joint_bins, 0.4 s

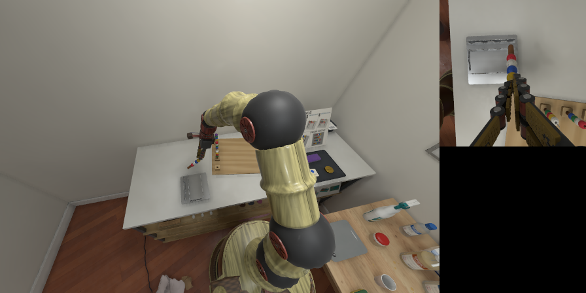R joints -13 10 25 97 20 46 88, 556 191 1051, 0 25 -97, 100 2 0, 1. Torso joints 260. Base. Head -11 51. Camera 52 179 1746, 62 -12 -77, -19 -98 0

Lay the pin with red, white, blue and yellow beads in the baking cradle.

153 142 161 123 227 124 17 0 128 128 128 128 128 128
